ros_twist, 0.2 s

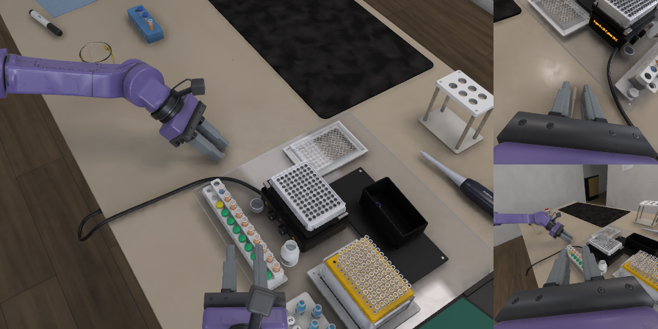R 509 -45 214, 50 83 -26, 85 -52 0, 26. L 640 280 18, 47 -55 -69, -76 -65 0, 24. Camera 361 -298 806, 31 52 -80, 85 -53 -1

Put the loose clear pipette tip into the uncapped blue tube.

right_twist: {linear: {x: 0.000, y: 0.000, z: 0.000}, angular: {x: 0.00, y: 0.00, z: 0.00}}
right_gripper: {position: 0.026}
left_twist: {linear: {x: 0.008, y: -0.009, z: 0.004}, angular: {x: 0.45, y: 0.40, z: 0.00}}
left_gripper: {position: 0.024}
